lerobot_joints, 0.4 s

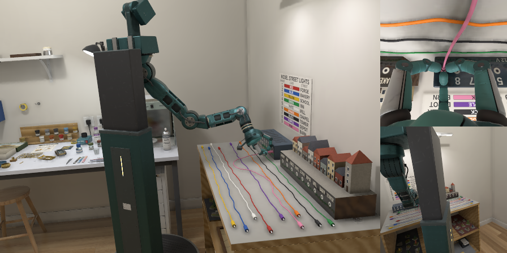R joints 68 35 67 -31 -81 -58, 271 -585 40, 33 -54 -78, 94 12 31, 11, tips 0 -14 136, 12 7 136, -12 7 136. Torso joints 666. Base. Camera -1257 -938 572, 86 45 -24, 44 -89 -7
{"j1.pos": 68.0, "j2.pos": 34.8, "j3.pos": 67.3, "j4.pos": -31.2, "j5.pos": -81.4, "j6.pos": -58.5, "grip.pos": 7, "thumb_x.pos": 0.0, "thumb_y.pos": -14.2, "thumb_z.pos": 136.4, "index_x.pos": 11.8, "index_y.pos": 6.8, "index_z.pos": 136.0, "middle_x.pos": -11.5, "middle_y.pos": 6.7, "middle_z.pos": 136.0, "t1.pos": 666.0, "forward.pos": 0.0, "left.pos": 0.0, "turn_left.pos": 0.0}

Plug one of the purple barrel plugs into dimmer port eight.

{"j1.pos": 68.1, "j2.pos": 34.3, "j3.pos": 70.0, "j4.pos": -31.0, "j5.pos": -83.3, "j6.pos": -59.7, "grip.pos": 10, "thumb_x.pos": 0.0, "thumb_y.pos": -15.9, "thumb_z.pos": 135.7, "index_x.pos": 14.0, "index_y.pos": 8.2, "index_z.pos": 135.7, "middle_x.pos": -13.4, "middle_y.pos": 8.1, "middle_z.pos": 136.9, "t1.pos": 666.1, "forward.pos": 0.2, "left.pos": 0.0, "turn_left.pos": 0.0}
